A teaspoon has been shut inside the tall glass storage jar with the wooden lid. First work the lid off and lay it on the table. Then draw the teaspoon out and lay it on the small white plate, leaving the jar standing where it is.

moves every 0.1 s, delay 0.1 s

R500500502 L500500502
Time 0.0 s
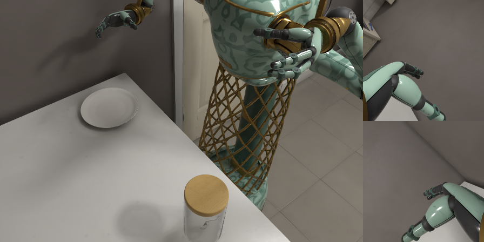C547 R450621451519490402402505480080t513490603i518589604m503590605e474575493 L530576364401497488488499599081t513510603i518411604m503411605e605620388

Lt500501500i500498500
Lt500507497i500492496m500495498
Lt500513493i500486493m500489494
L501499502t499517489i500482488m500482489
Lt499514489i500485489m500487490
Lt499509492i500490492m500491493
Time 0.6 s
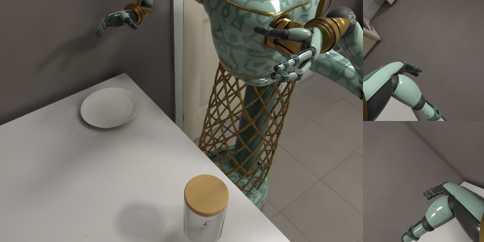C547 R450621451519490402402505480080t513490603i518589604m503590605e474575493 L530576364401497488488499599081t512524596i518397597m503397598e605620388

Lt499505495i500493493m500494494
Lt501502498i500495495
Lt501501499i500496496m500497498
Li500497495
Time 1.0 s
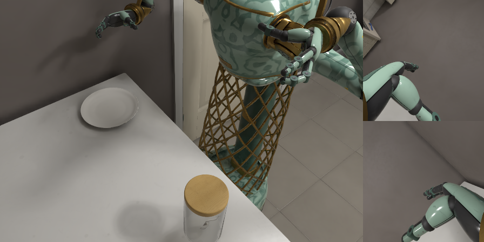C547 R450621451519490402402505480080t513490603i518589604m503590605e474575493 L530576364401497488488499599081t512531590i517392593m503390591e605620388

hold
Li500497496
Li500500499
L499500502499501500500
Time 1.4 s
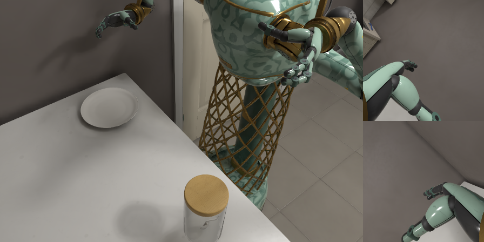C547 R450621451519490402402505480080t513490603i518589604m503590605e474575493 L530576364401497488488499599081t513531589i518388589m503389591e605620388

L495502506498504498500
L489505512497508495500
L482508519495514493500
L477510526493519492500
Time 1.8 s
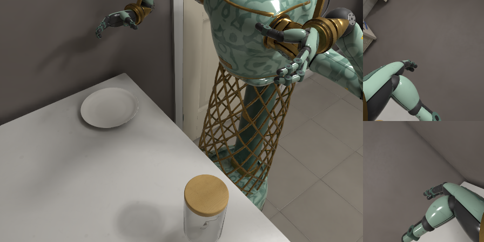C547 R450621451519490402402505480080t513490603i518589604m503590605e474575493 L527578367400501497497503600081t513531589i518390590m503389591e605620388

L475510532491524493500
L476509539489528495500
L479507544489531498500
L484502545489531504500
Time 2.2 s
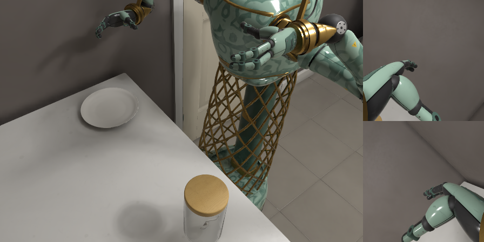C547 R450621451519490402402505480080t513490603i518589604m503590605e474575493 L516582383406512533535515592081t513531589i517390590m503389591e605620387

L490494542490529511500
L495487535493525517500
L499481523496518522500
L501478507501509526500
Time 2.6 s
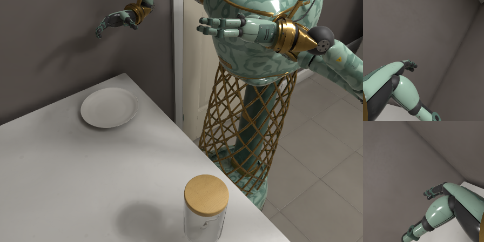C547 R450621451519490402402505480080t513490603i518589604m503590605e474575493 L513579400425503566563536569081t513531589i517390590m503389591e603620386

L501478489506498526500
L498484471510487522500e494501496
L495496456512478515500e494501496
L492511442515470506500e496499497
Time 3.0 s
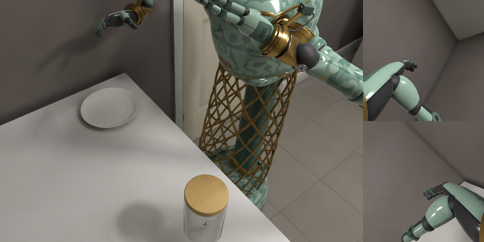C547 R450621451519490402402505480080t513490603i518589604m503590605e474575493 L512570391424471559541548577081t513531589i517390590m503389591e601621384

L492527439516466496500e497498498
L493544440516464485500e498498498
L496559445515466476500e497498498
L501568455515470470500e498499498
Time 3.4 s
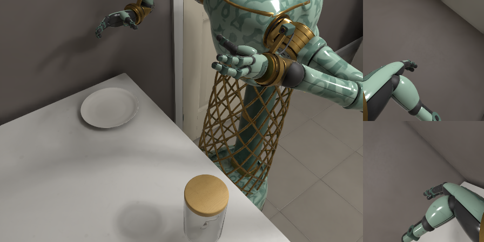C547 R450621451519489402402505480080t513490603i518589604m503590605e473575493 L508585362404473507500526597081t513531589i517390590m503389591e601621384

L506571466514475466500e496497497
L511570477513481465500
L514564487512487466500
L515554495510491469500
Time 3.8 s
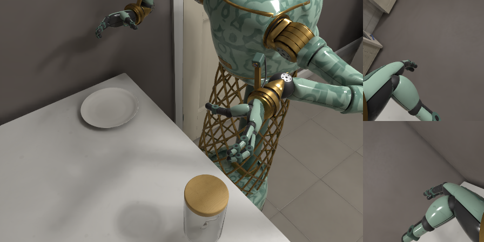C547 R450621451519490402402505480080t513490603i518589604m503590605e474575493 L510614348405518475477513597081t513531589i517390590m503389591e600622384

L515543500508494475500
L512530502506497482500
L508517502504498489500
L504507502502499495500
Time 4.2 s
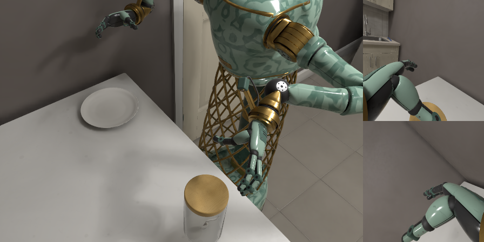C547 R450621451519490402402505480080t513490603i518589604m503590605e474575493 L517635346422556472473511596081t513531589i517390590m503389591e600621383

L501501502
hold
hold
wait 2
L501499502
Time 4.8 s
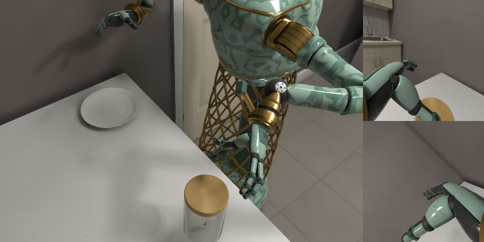C547 R450621451519490402402505480080t513490603i518589604m503590605e474575493 L518636346424558472472510596081t513531589i517390590m503389591e600621383

L501499503
hold
hold
L499509501500501499500t500499501i500503502m500503502
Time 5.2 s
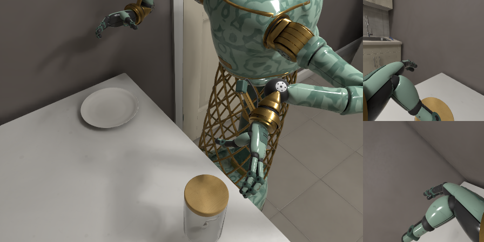C547 R450621451519490402402505480080t513490603i518589604m503590605e474575493 L518636347424558472472510596081t513531589i517390590m503389591e600621383

L496520501500502499500t500496504i500506504m500506504
L494531501500503500500i500505504m500506504
L492537500500504500500t500496503i500504503m500504503
L489534499500503500500t500497502m500502502e478476488
